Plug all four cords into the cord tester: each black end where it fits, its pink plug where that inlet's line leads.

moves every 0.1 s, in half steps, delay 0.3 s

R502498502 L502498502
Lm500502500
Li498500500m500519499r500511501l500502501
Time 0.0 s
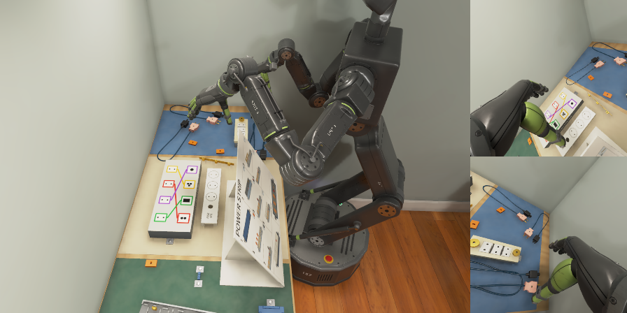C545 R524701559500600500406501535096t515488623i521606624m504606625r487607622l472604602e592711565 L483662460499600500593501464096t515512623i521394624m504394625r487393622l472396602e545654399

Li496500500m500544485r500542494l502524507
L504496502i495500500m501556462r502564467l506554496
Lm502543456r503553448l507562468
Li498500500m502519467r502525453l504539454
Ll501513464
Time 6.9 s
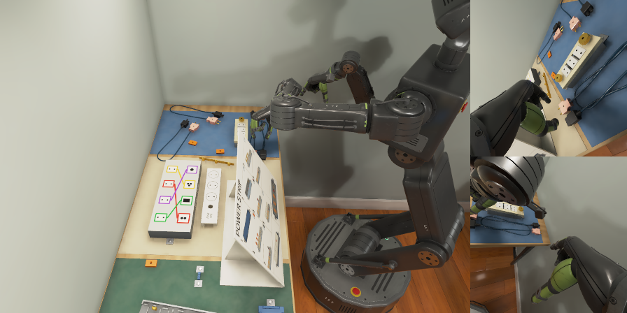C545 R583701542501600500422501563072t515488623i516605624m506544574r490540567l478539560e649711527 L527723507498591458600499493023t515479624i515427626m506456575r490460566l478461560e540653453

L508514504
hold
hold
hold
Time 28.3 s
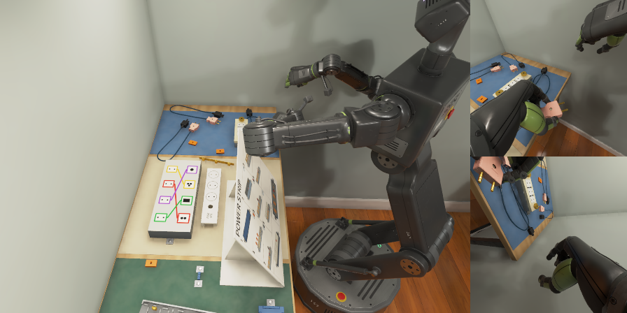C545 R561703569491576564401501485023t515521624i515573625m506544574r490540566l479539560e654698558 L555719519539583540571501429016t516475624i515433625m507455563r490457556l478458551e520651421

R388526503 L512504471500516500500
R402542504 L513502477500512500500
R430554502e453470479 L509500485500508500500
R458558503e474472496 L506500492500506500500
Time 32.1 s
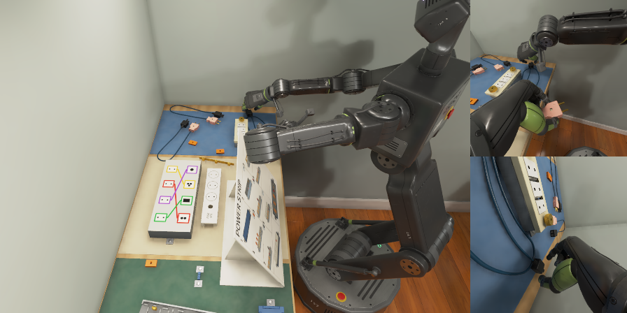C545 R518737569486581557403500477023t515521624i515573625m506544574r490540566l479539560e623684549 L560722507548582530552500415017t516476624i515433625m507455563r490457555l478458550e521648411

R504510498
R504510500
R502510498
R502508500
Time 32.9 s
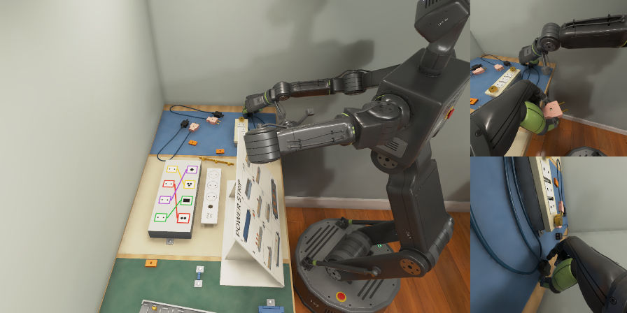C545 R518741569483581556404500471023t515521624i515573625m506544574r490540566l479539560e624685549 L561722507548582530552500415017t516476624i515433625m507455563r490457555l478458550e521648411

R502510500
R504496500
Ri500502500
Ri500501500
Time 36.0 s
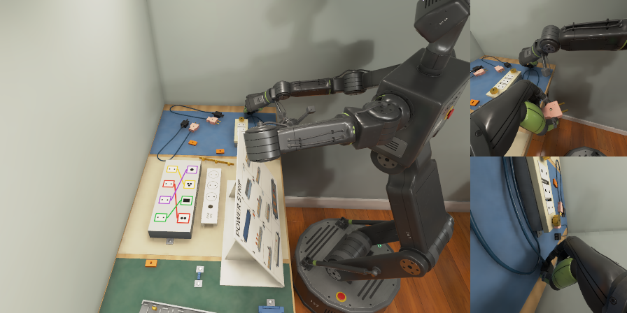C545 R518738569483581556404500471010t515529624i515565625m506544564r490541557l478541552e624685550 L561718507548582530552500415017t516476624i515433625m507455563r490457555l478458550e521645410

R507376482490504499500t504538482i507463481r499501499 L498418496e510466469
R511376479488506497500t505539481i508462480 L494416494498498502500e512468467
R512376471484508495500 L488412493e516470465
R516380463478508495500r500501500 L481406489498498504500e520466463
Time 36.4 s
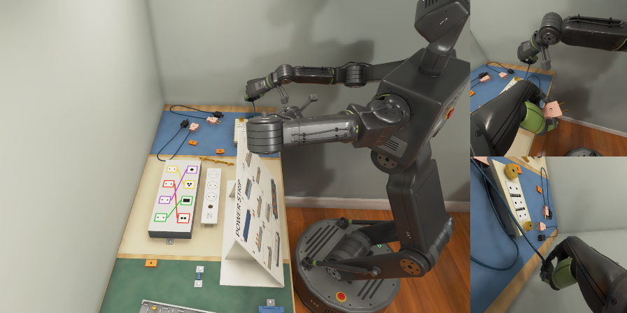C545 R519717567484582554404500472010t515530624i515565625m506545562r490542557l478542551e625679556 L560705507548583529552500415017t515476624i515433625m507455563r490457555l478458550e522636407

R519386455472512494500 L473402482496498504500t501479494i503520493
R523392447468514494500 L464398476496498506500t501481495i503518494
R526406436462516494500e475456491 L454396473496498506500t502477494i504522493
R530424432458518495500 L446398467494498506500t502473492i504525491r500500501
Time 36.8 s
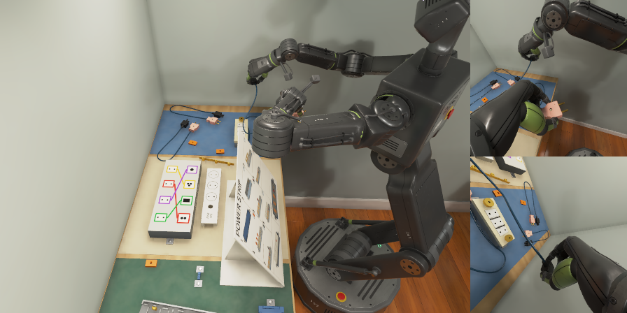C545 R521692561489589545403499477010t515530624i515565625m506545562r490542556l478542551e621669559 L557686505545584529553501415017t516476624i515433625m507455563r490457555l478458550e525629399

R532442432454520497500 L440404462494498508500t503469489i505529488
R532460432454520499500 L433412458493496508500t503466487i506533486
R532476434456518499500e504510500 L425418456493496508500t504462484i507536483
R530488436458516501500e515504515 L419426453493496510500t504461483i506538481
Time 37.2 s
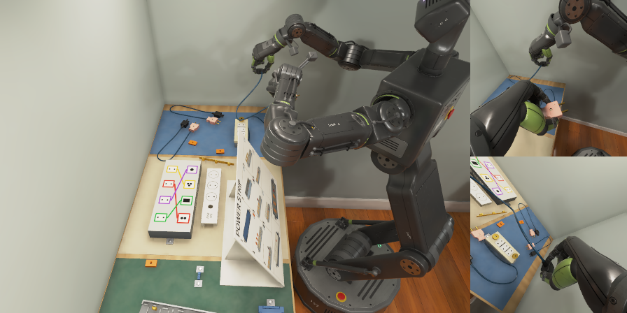C545 R526673547497598520401499489010t515530624i515565625m506545562r490543556l478542551e617661558 L547665498541587528555501416017t516476624i515433625m507455563r490457555l478458550e531625389

R527498444462516502500e519514515 L415434449493496512500
R525504452468514502500e514528503 L413440449491494513500
R520506463476510501500e510530495 L413448449491494511500
R514506473482506501500 L417456451493496510500
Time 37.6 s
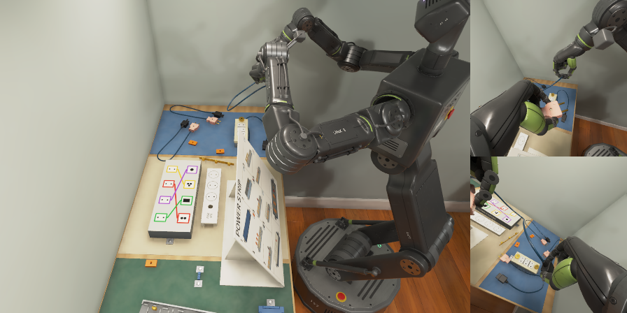C545 R533667532497599488400498504010t515530624i515565625m506545562r490543556l478542551e617662558 L530647489534591525557501418016t516475624i515433625m507455563r490457556l478458550e534626384

R509504485488504503500 L427466458493496510500t504465486i507535484r499500499
R506502494 L442478465493496508500t504464485i507536483
L460484476t504462483i507538481
L477488485498498504500t503469489i506531487
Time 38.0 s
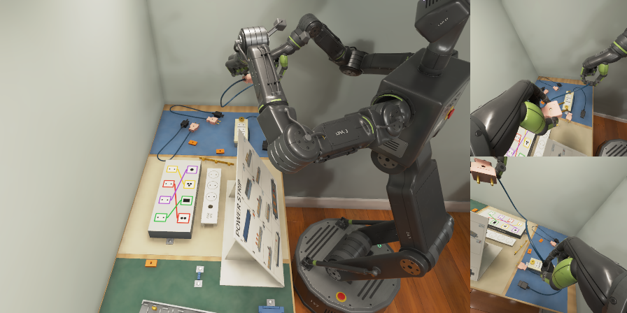C545 R536668522494595470401498512010t515530624i515565625m506545562r490543556l478542551e620668558 L511636477526594521560501420016t516475624i515433625m507455563r490457556l478458550e535624383

L492494493t502477493i504524492m500500498r500499499
Lt501483495i503518494m500500499
hold
Lm500500501
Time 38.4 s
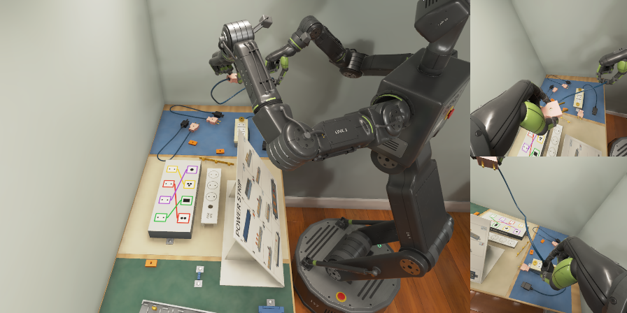C545 R536668522493594467401498513010t515530624i515565625m506545562r490543556l478542551e621669558 L500633472522596518562501421016t516475624i515433625m507455563r489457555l478458550e534623384

R504498500
Lr500501501
hold
hold
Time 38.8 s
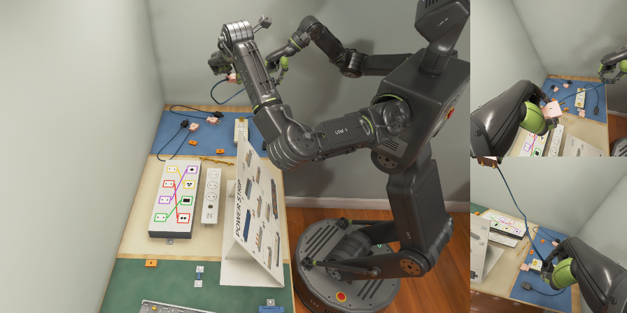C545 R536668522493594467401498513010t515530624i515565625m506545562r490543556l478542551e621669558 L500633471521596518562501421017t516476624i516433625m507455562r490456555l478458550e534624384

B501500501
B506502506
L504496502 B515506515
B525510525
Rt504538481 B534514534
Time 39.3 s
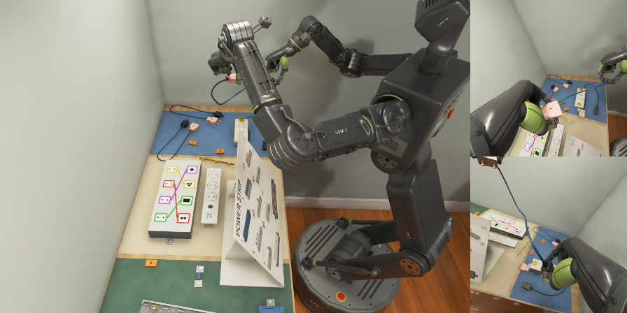C545 R536668521493594467401497513010t515530624i515565625m506545562r490543556l478542551e621669558 L500633471521596518562501422017t516476624i516433625m507455562r490457556l478458550e534624384

B542517541
B547520547
B551521551
B552522553
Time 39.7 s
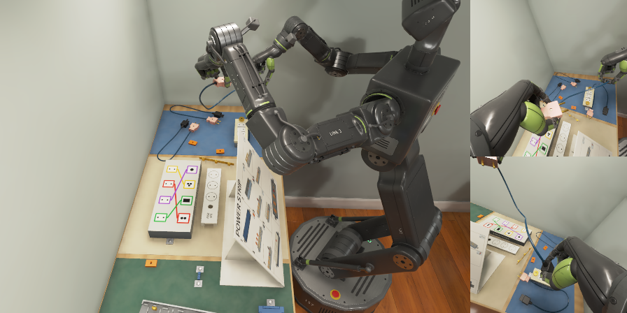C545 R520668517496594467400497505010t514530624i515565625m506545562r490543556l478542551e604669560 L488633464520596520568501427017t516476624i516433625m507455562r490457556l478458550e530623381

R508494500500500500500 B552522553
R506496500 B549521550
Lt503482496 B545519546
B539516539
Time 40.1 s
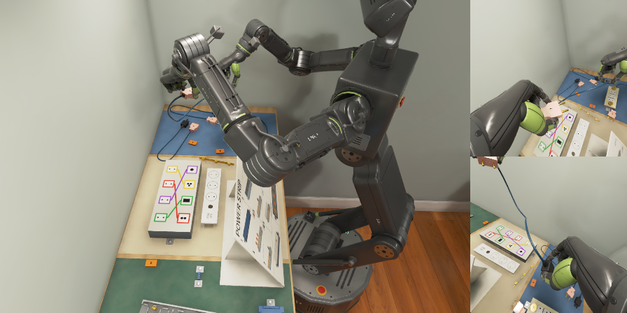C545 R490669505501594467401498490010t514530624i515565625m506545562r490543556l478542551e568669561 L466633448517596523579501438017t516476624i516433625m507455562r490457556l478458550e521624372

B531513532
B522509523
Lt501481495i502517495 B512505513
hold
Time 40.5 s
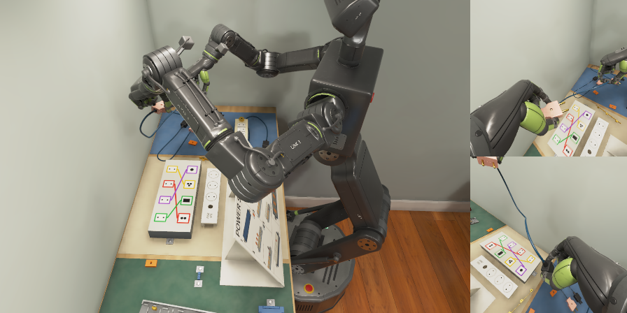C545 R466669491506594467403498477010t514530624i515565625m506545562r490543556l478542551e535669557 L450633431514596525586501449018t517477624i516434625m507455562r490457556l478458550e515624363

hold
hold
hold
R496500500
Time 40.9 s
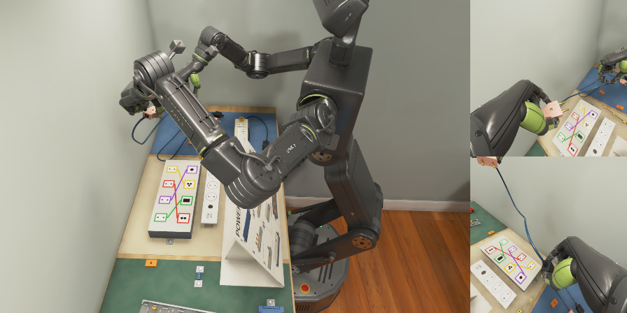C545 R461668487507594468404498474010t514530624i515565625m506545562r490543556l478542551e524669554 L448633427513596525588501452018t517477624i516433625m507455562r490457556l478458550e513624360

hold
hold
hold
hold
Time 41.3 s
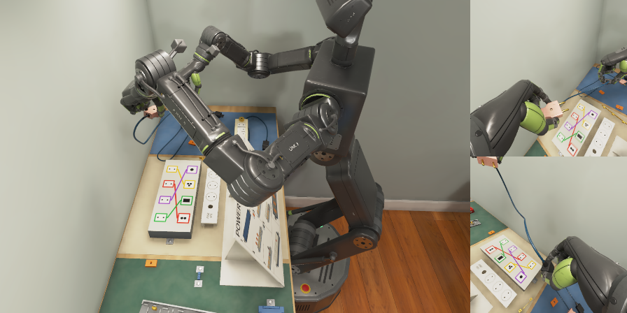C545 R462669487507594467404498474010t514530624i515565625m506545562r490543556l478542551e525669554 L447633427513596525588501452018t517477624i516433625m507455562r490457556l478458550e513623360

hold
hold
hold
R504498496 L500516502492496504500
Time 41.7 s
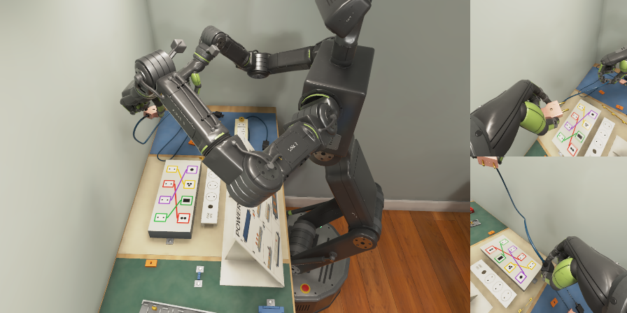C545 R462668487507594467404498474010t514530624i515565625m506545562r490543556l478542551e525669554 L448633427513596525588501452018t517477624i516433625m507455562r490457556l478458550e513623360

R506496494 L500534504485494509500
R506494498 L500556506475490512500
R506490502e499486510 L499574510467486514500
R506488508e499480516 L499596514459484519500
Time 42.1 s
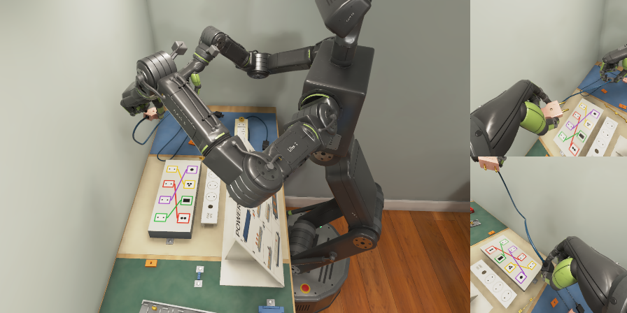C545 R462668487507594467404498474010t514530624i515565625m506545562r490543556l478542551e525669554 L447636427510597522588501453018t517477624i516433625m507455562r490457556l478458550e513624360

R507486512e499482516 L497610516453482519500
R507486512e499486512 L497618518449480519500
R505486512t506538482 L497620518447480517500t501477493i503521493
R505486512 L495620516447480515500t501473491i503525490
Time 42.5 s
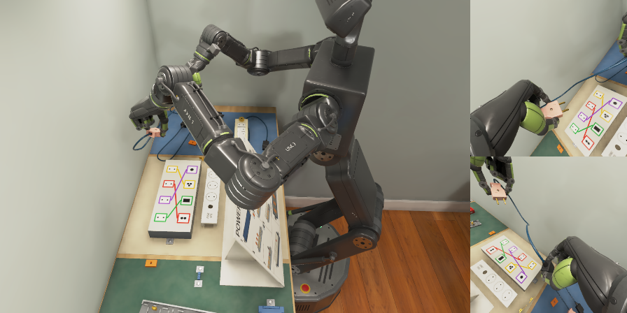C545 R462667487507594468404498474010t514530624i515565625m506545562r490543556l478542551e524667556 L446654428498600496593500463018t517477624i516433625m507455562r490457556l478458550e512625360

R505486512 L493622516447480513500t502469489i504529488
R505488510 L493622518447480511500t502473492i504525491
R503488510 L493622518447482511500t502470489i505529488
L493618516448482509500t503466487i505532486
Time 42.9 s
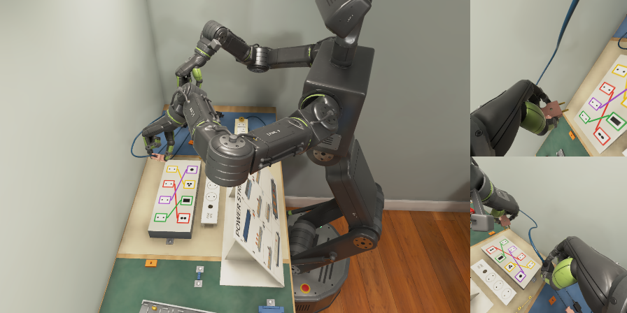C545 R463664490507594468404498474010t514530624i515565625m506545562r490543556l478542551e524665558 L444680430491590458597499477017t517476624i515433625m507455562r490457556l478458550e500622371

R500494504 L495612516452482505500t504462484i503536482
R498500496 L499594514458486503500t506461483i502538480
R495504490 L499574510466490502500t507461483i506537481e480566597
R495510484 L500544506480492501500
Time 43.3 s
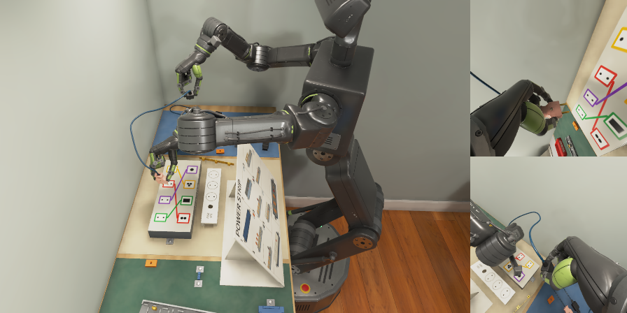C545 R463663491507594467404498474010t514530624i515565625m506545562r490543556l478542551e524664559 L441705432494567426600499492016t515475624i518433625m507455562r490457556l478458550e481628399

R493512482 L502520504490496501500t504465486i506534485
R495508488 Lt503461483i508537482
Lt501468488i506531487r500499499
Lt499476492i504524491m500500499
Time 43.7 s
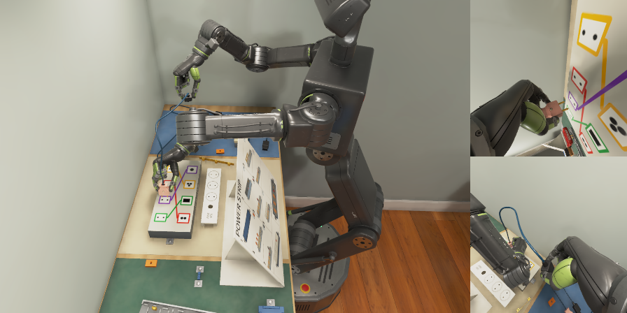C545 R461665489507594467404498474010t514530624i515565625m506545562r490543556l478542551e524664557 L441719434500549413600499500016t519475624i515434625m507455562r490457556l478458550e476642420

Lt499483496i503517495
hold
R504498502 Lt499482495
hold
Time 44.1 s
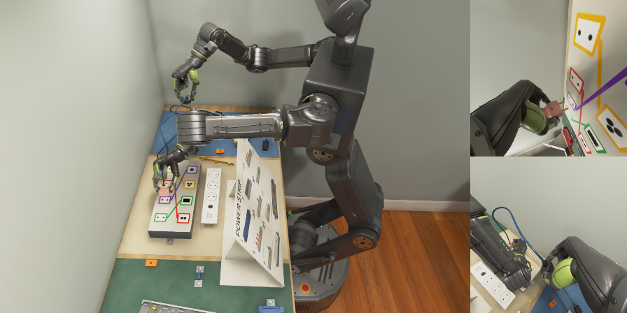C545 R460665488507594468404498474010t514530624i515565625m506545562r490543556l478542551e523664556 L441719434500549413600499500017t518476624i515433625m507455562r490456555l478458550e476643421

L500496500
hold
hold
hold
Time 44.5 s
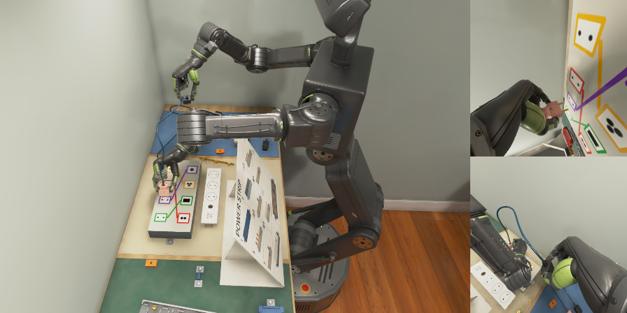C545 R460666488507594467404498474010t514530624i515565625m506545562r490543556l478542551e524664556 L441719434500549413600499500017t517476624i515433625m507455561r490456555l478458550e476643421

L502502500504502500500
L500506500508502500500m500500501r500501500
L498508502508502500500
L500508502506504498500
hold
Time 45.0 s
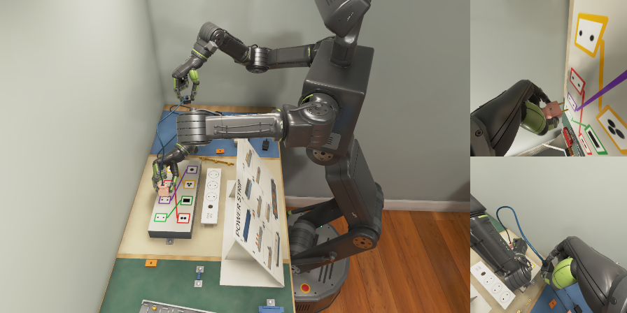C545 R460666488507594467404498474010t514530624i515565625m506545562r490543556l478542551e524664556 L441720434500550413600499499017t517476624i515433625m507455561r490456555l478458550e476643420

L502500500502500500500
hold
hold
L502496502
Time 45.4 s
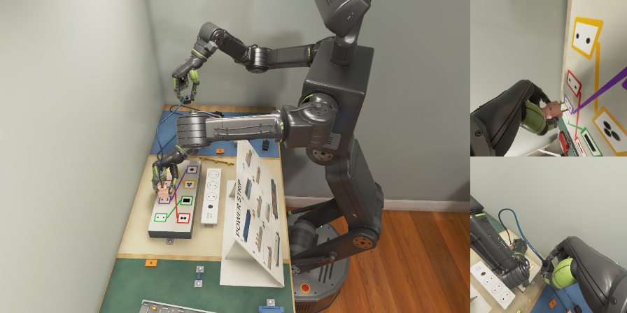C545 R460666488507594468404498474010t514530624i515565625m506545562r490543556l478542551e524664556 L440722434499554416600498497017t517476624i515433625m507455562r490457555l478458550e476643418

hold
L502498502502500502500
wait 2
L502502500
L502504500
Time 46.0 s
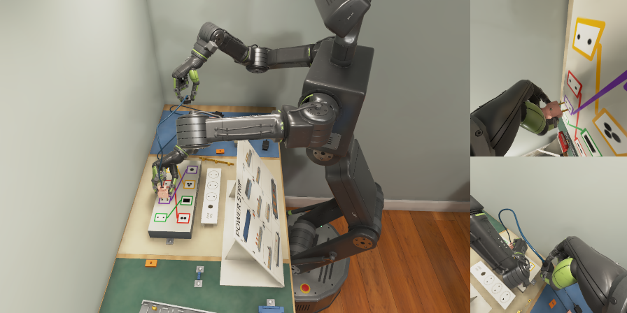C545 R460666488507594467404498474010t514530624i515565625m506545562r490543556l478542551e524664556 L440722434499555416600499498017t517476624i515433625m507455562r490457555l478458550e476643418

L502506502
L502506502
L504506502t499482495
L504506502
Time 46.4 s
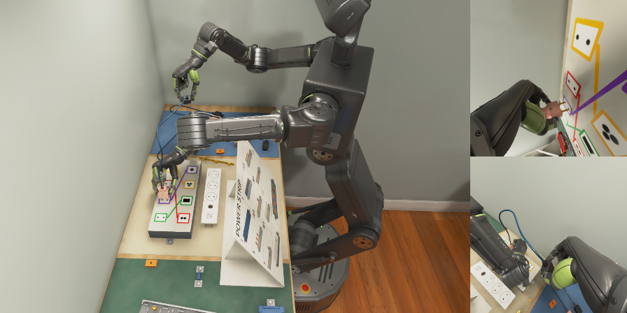C545 R460666488507594468404498474010t514530624i515565625m506545562r490543556l478542551e524664556 L440723434499555416600499498017t517476624i515433625m507455562r490457555l478458550e476644418

L502508500
L502508500t501478494i504522493
L502498500500500500500t503474492i505526490
L504496500t504470490i505530488
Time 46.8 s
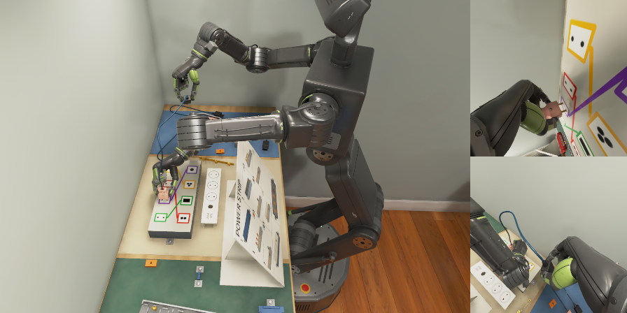C545 R460666488507594467404498474010t514530624i515565625m506545562r490543556l478542551e524664556 L440724434498555416600499498017t515476624i515433625m507455562r490457555l478458550e476645419

Lt504470490
hold
Lt504471490
hold
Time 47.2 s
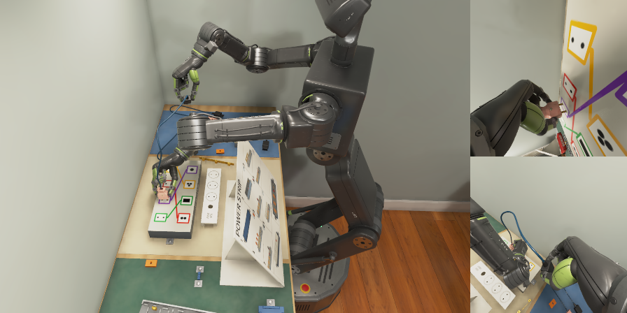C545 R460666488507594467404498474010t514530624i515565625m506545562r490543556l478542551e524664556 L439724434498555416600500498016t515475624i518433625m507455562r490457555l478458550e476645419

Lt504470489i501532486
L506500500506500498500t504473491i501529488
L506500500512500497500t504476492i500526490
L506498498520500497500t504480494i500522492
L504496498530500498500t504482495i502519494e509502443
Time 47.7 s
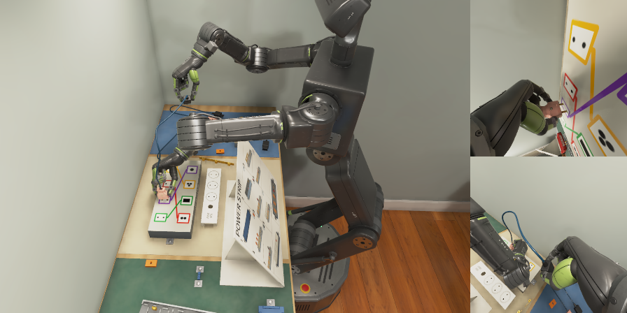C545 R460666488507594467404498474010t514530624i515565625m506545562r490543556l478542551e524664556 L439724434498555416600500498016t515475624i519433625m507455562r490457555l478458550e476645419

L504494498534500500500t504484496i503516495
L504494496536500500500t503486497i502514496
L502494498536500498500t503487497i502513496
L504496498536498498500t503487497i502512497
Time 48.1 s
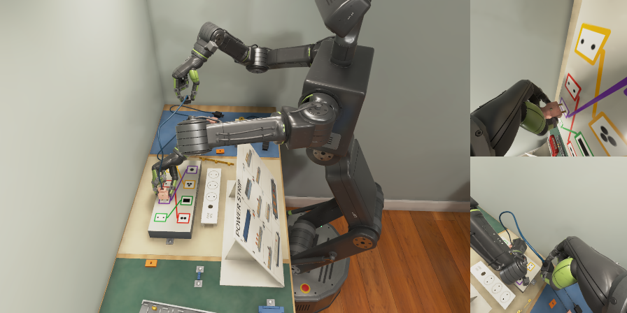C545 R460665488507594467404498474010t514530624i515565625m506545562r490543556l478542551e524664556 L440724434499566425600499498017t515476624i515433625m507455562r490457555l478458550e477644411

L504496498536498500500t500486497i502513497
L504496498536500500500i502513497
L504496498530500498500t500487497i502513497
L504498498524500499500i502513497
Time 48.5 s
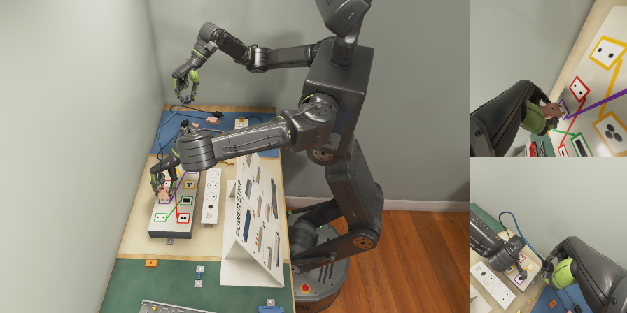C545 R460666488507594467404498474010t514530624i515565625m506545562r490543556l478542551e524664556 L440724434500583444600499498018t516476624i515433625m507455562r490457555l478458550e481642397

L502498502516500499500
Li502513497
Lt502488498
hold
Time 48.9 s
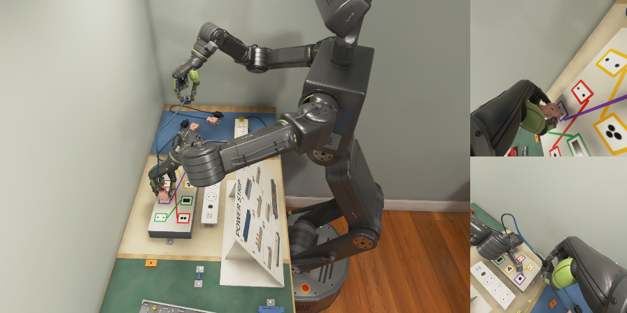C545 R460666488507594468404498474010t514530624i515565625m506545562r490543556l478542551e524664556 L440724434500593463600499498018t514476624i515432625m507455562r490457555l478458550e486642386

hold
L504498502500500502500t504478494i504522493m500501502r500500501l501500502
L504500502498498504500t505466487i506533486
L506504504t506463485i507536484m500500501l501500501
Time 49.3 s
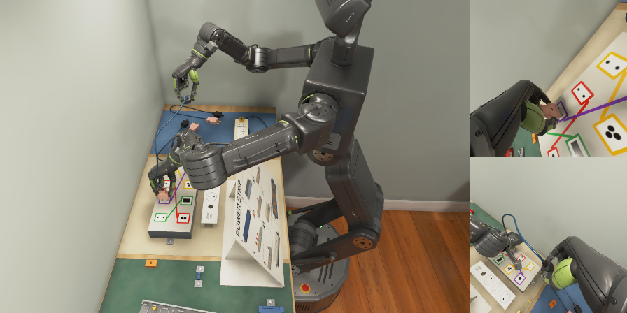C545 R460666488507594467404498474010t514530624i515565625m506545562r490543556l478542551e524664556 L440724434501594466600498498018t513476624i515432625m507455562r490457555l478458550e486642385

L506510504
L506516500500498500500m500499499
L506520498500496498500t506463485i507537483
L506522498
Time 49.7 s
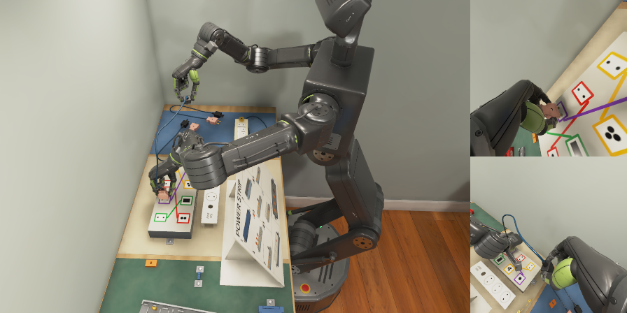C545 R460666488507594468404498474010t514530624i515565625m506545562r490543556l478542551e524664556 L440724434499594465600500499016t513475624i515432625m507456564r490457556l478458552e486643386

L508522500498498496500
L508526498498498496500
L508530496500498496500
L510532493500498496500
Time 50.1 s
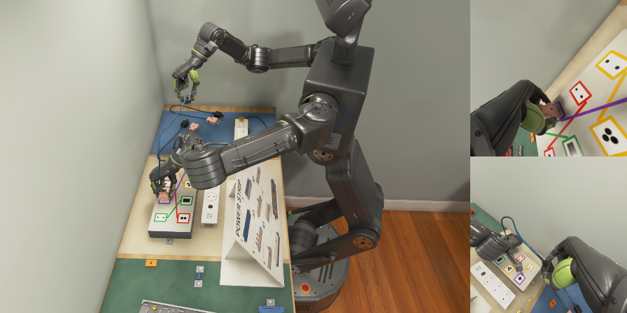C545 R460666488507594467404498474010t514530624i515565625m506545562r490543556l478542551e524664556 L440726434500594465600501501016t512474624i515432625m507455563r490457556l479458551e486644387

hold
hold
hold
L506514498500500498500i507537484
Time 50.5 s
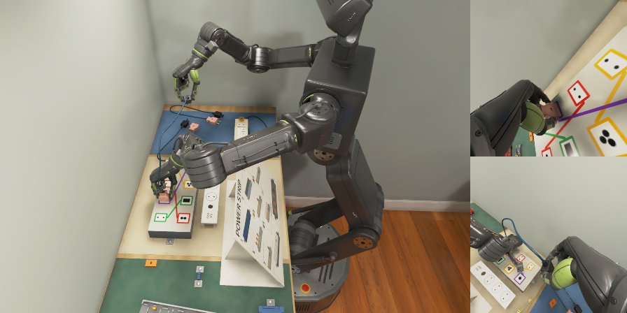C545 R461665488507594467404498474010t514530624i515565625m506545562r490543556l478542551e524664556 L440728434501593464600500502016t511474624i515432625m507455563r490457556l479458551e485645388

L504506500t506475492i505526491m500501503r500501502l500500501
L504502500502500498500t504494498i502506498m500500506r500502506l501502504
L504498500t503507500i500492500m499500508r500501506l500501505
Lt503508500i499491500m499501508r500501506l500502504e498492502
L504496502t503509500i499490500m500501506l500501503
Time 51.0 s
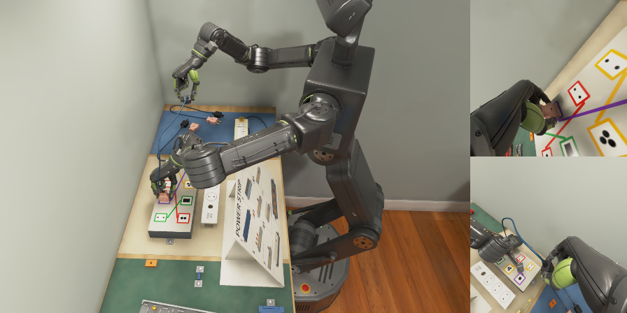C545 R460666488507594467404498474010t514530624i515565625m506545562r490543556l478542551e523664556 L440728434501593464600501503016t512475624i516432625m507455564r490458557l478458552e485645388

L504480506t501505500i499496500m500500502r500500504l500501504
L505460512t500501500m500500501r500500505l500501504
L507438518i500501500r500500505l500500505
L509420523500502502500i500501500r500501502l501500504
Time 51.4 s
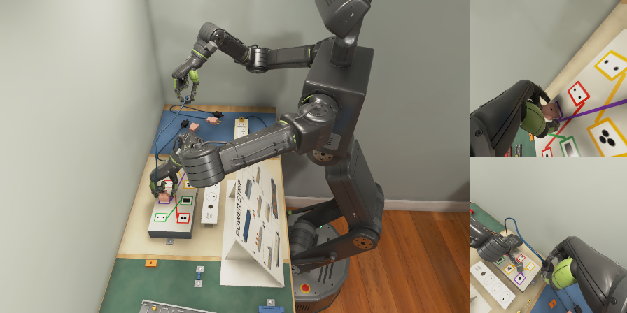C545 R460666488507594467404498474010t514530624i515565625m506545562r490543556l478542551e523665556 L440727435501594465600500502029t516483624i515423625m506456574r490459562l478461557e485644388

L520402527502504502500l501500500e506458492
L528390524502504500500r500500499e509454487
L537384516502506500500l500500498e517450479
L544386505502508500500
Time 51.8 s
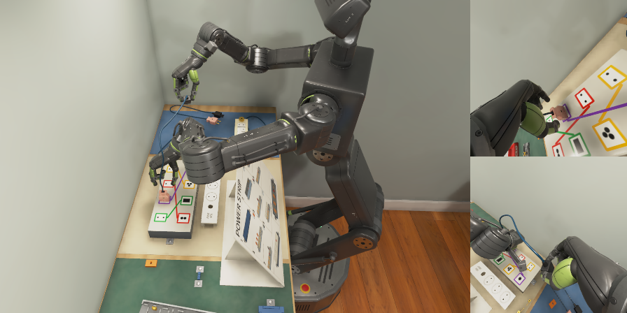C545 R460666488507594468404498474010t514530624i515565625m506545562r490543556l478542551e523665556 L441713439500594465600501502029t516483624i515423625m506456574r490460567l479461562e485639387

L552388491504508500500l500500499
R504500498498502500500 L559394476506510500500
R504504496494504498500 L562398462506512500500
R506506496490504499500 L561390448506510504500
